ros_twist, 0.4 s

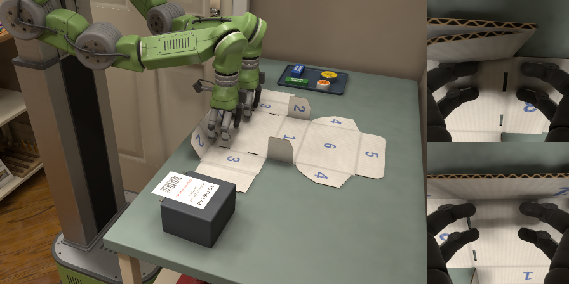R 461 -70 20, 0 1 -100, -3 100 1, 50, tips 18 -33 133, 18 33 133, -18 34 132, -18 -33 133. L 467 94 -1, 1 0 -100, -3 100 0, 46, tips 18 32 129, 18 -30 129, -18 -32 129, -18 32 129. Base. Camera 775 -932 597, -31 77 -55, 93 38 0

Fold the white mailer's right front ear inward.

right_twist: {linear: {x: -0.041, y: -0.079, z: 0.140}, angular: {x: 0.00, y: 0.05, z: 0.00}}
right_gripper: {position: 0.049}
right_thumb: {thumb_x: 0.000, thumb_y: -0.001, thumb_z: -0.004}
right_index: {index_x: 0.000, index_y: -0.003, index_z: -0.006}
right_middle: {middle_x: 0.000, middle_y: -0.003, middle_z: -0.004}
right_ring: {ring_x: 0.000, ring_y: 0.000, ring_z: -0.004}
left_twist: {linear: {x: -0.001, y: 0.000, z: 0.000}, angular: {x: 0.00, y: 0.00, z: 0.00}}
left_gripper: {position: 0.050}
left_thumb: {thumb_x: 0.000, thumb_y: -0.002, thumb_z: 0.001}
left_index: {index_x: 0.000, index_y: -0.005, index_z: 0.000}
left_middle: {middle_x: 0.000, middle_y: 0.000, middle_z: 0.000}
left_ring: {ring_x: 0.000, ring_y: 0.000, ring_z: 0.000}
cmd_vel: {linear: {x: 0.000, y: 0.000}, angular: {z: 0.000}}
